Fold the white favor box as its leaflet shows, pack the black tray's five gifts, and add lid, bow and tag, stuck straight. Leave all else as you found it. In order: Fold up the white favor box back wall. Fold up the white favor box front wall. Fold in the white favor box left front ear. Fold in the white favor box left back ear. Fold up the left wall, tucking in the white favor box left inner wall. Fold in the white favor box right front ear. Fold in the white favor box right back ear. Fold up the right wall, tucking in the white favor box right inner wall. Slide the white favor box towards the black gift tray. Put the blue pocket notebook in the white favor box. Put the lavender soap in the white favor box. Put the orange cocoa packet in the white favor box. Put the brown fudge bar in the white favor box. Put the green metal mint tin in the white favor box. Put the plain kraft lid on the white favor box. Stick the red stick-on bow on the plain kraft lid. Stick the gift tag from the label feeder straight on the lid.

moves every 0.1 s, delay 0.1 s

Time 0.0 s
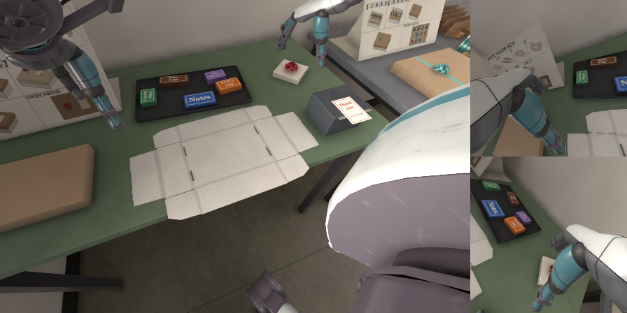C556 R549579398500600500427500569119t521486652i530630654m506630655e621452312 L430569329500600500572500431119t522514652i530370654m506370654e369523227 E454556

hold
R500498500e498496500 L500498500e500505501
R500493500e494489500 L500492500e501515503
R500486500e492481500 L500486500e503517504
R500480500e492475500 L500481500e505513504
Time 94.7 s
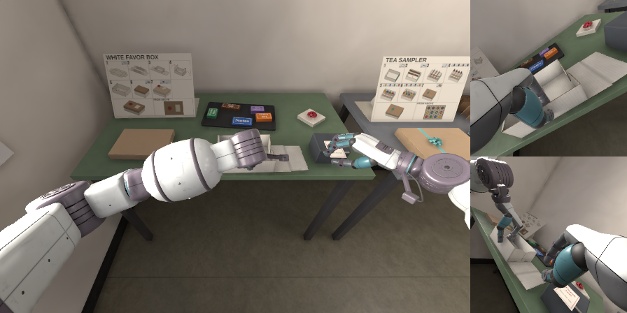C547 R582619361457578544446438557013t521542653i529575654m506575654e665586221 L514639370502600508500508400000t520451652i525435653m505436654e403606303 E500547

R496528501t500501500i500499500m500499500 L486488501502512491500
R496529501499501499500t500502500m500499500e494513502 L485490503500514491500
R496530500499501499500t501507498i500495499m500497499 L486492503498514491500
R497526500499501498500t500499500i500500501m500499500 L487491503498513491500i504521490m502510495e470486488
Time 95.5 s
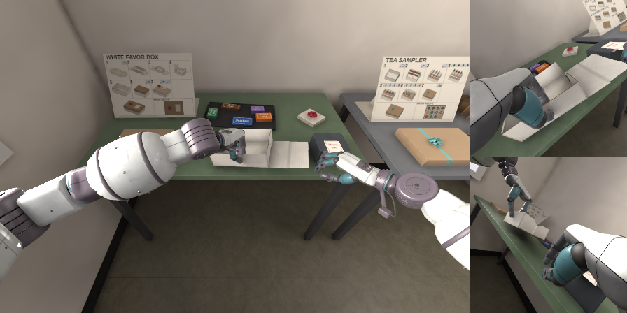C547 R580640362460581544445441559009t522544653i530573655m506573654e660597221 L505631371525597506471513405000t520451652i526435654m506436654e380598293 E500547

hold
hold
R496500502t500498501i500501500m500501500
R490500504500499500500
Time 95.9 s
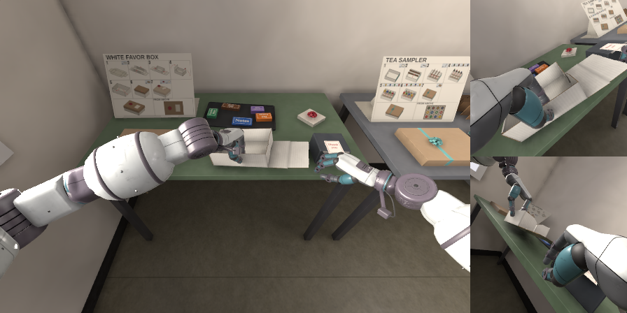C547 R580640362460581544445441559009t521543653i530573655m506573655e660597221 L505631371526596506471514405000t520451652i526435654m506436654e379598292 E500547

R483500507500497501500t500499500m500501500
R477500509501496501500
R474498510501496501500 L501501500500501501500t504470487i503522490
R475495509501496501500t500499500i500501500m500501500e493509517 L502504500500501503500
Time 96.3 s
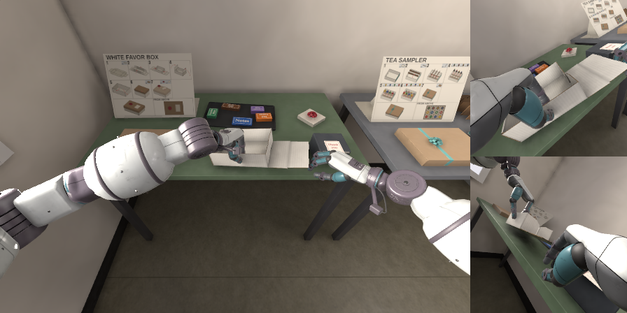C547 R573640364458580543443440557012t521542653i530574655m506574655e657600226 L505631371526596506471514405000t520451652i526435654m506436654e379598292 E500547

R480492507501496502500t500495500i500506499m500505500e493509514 L504507499500502506500
R483490505502495502500t500492500i500511499m500508500e492510511 L506510498500504509500
R488486505503495502500t500490500i500512500m500511500 L507513498500505511500
R489485504502494502500t500499500i500501500m500503500 L507514499500505512500
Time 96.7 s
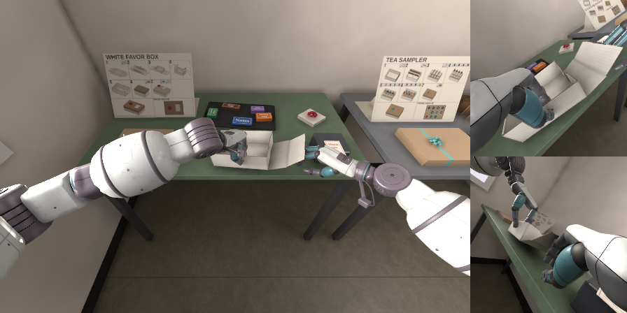C547 R564636367454578541441438552021t521538653i530579654m506578654e654604232 L506634370518598505466511407000t521451652i528435654m506436654e382597295 E500547

R488485505501493502500t500499500i500499500m500503500 L505512499500504511500
R486486507501492502500t500498500i500501500m500502500 L504508500499503509500
R483490508501491501500t500493500i500506500m500508500 L502505501498502505500
R482492509500490500500t500491500i500509500m500511500 L502502501498501502500
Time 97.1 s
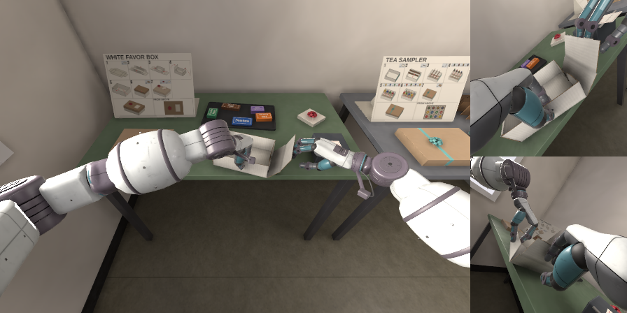C547 R558630370447576538438435544029t521534653i530583654m506584654e650609238 L507639370503600504460504409000t521451652i528435654m506436654e388596301 E500547

R485494508499492500500t500492500i500508500m500512500 L500501501498500501500
R489496506500495500500m500509500 L500500500499500501500
R491499505500496500500
R492498504500496500500
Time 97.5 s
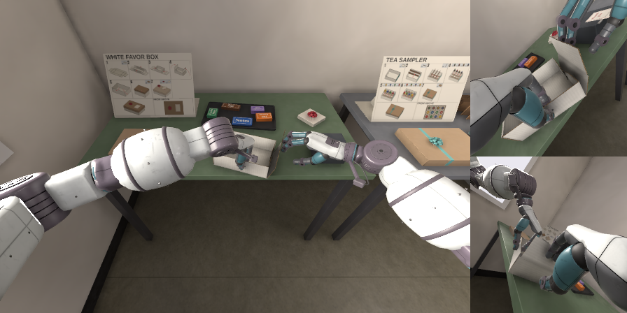C547 R551628372443576532434435537050t521524653i530592654m506596654e645612246 L508640370501600501459502409000t521452652i528435654m506436654e389595302 E500547

R491499504500497499500m501500500e496499512
R490500505499497499500m501499500e496498513
R486500507499496500500m500498500e492502516
R481503508500496499500t500498500i500502500m500499500 L500501500
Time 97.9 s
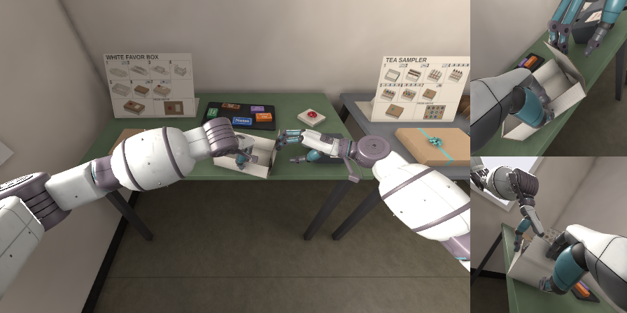C547 R547627374442576529431436533052t521523653i530593654m506598654e643612251 L508640370500600502459502409000t521452652i528435654m506436654e389595302 E500547

R479507509499496498500m500499500
R478510509498497496500t500501500i500499500m500499500
R480514508496497491500t500503500i500498500m500495500
R484517507494498486500t500505500i500496500
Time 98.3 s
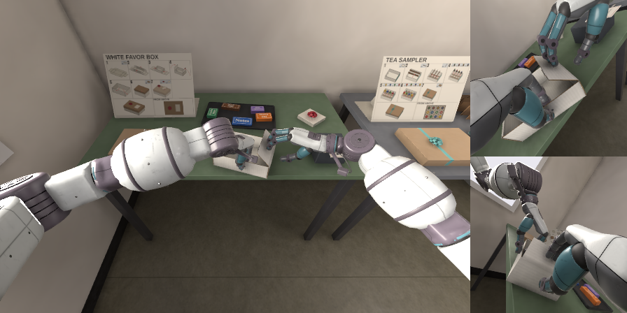C547 R539630378443579524427438530052t521522653i530592654m506596654e637614260 L508640370500600502459502409000t521452652i528435654m506437654e389595302 E500547

R490515505494499483500t500504500m500495500
R493513502493500482500t500499500i500501500m500501500
R496511502492500481500t501504499i500499500m499500500
R496510502493500481500
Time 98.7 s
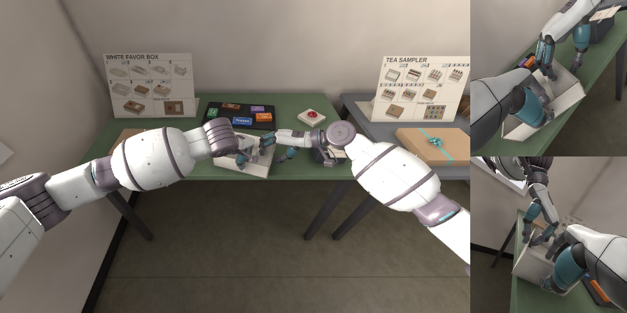C547 R534637379462591515415460533044t521526653i530589654m506591654e637606271 L508640370500600502459502409000t521452652i528435654m506437654e389595302 E500547

R497508501494500484500i500497500m500498500
R498507500494500487500t500503500i500497500m500498500e495486520
R500505500496500489500m500498500
R501503500497500492500t500502500i500497500m500498500
